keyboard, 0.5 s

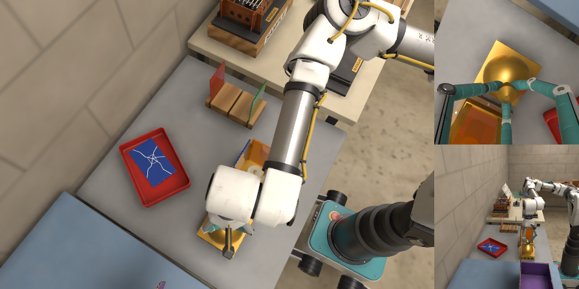R 21 762 123, 0 100 0, -86 -1 52, 11, tips 0 -12 198, 10 6 198, -10 6 197. Base. Camera 872, 0 92 40, 100 0 0

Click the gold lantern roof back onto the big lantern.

> r40 x11 thumb 0 -1 1
